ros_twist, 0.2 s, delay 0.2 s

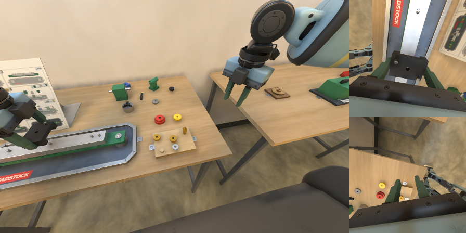R 467 -283 190, 1 1 -100, -89 -46 -1, 37. L 505 358 131, 1 -1 -100, 100 1 1, 80. Base. Head -13 46. Camera 196 -18 441, 67 -15 -72, -22 -98 0

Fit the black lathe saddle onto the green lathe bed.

right_twist: {linear: {x: 0.000, y: 0.000, z: 0.000}, angular: {x: 0.00, y: 0.00, z: 0.00}}
right_gripper: {position: 0.037}
left_twist: {linear: {x: -0.008, y: -0.011, z: -0.064}, angular: {x: 0.00, y: 0.00, z: 0.00}}
left_gripper: {position: 0.070}
cmd_vel: {linear: {x: 0.000, y: 0.000}, angular: {z: 0.00}}
head: {pan: 0.00, tilt: 0.00}
